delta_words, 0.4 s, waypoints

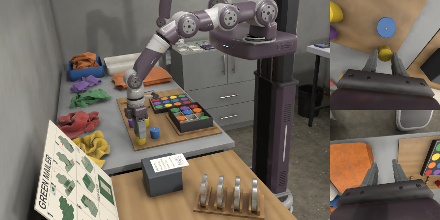R -30 476 1766, 0 100 -1, 36 -1 -93, 42. L -146 580 1109, 0 100 0, 45 0 -89, 39. Base. Camera 634, -3 40 91, 100 8 0

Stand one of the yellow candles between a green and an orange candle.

R right 0 L right 3 up 29 away 3 tipaway 0 close 10 B500500500
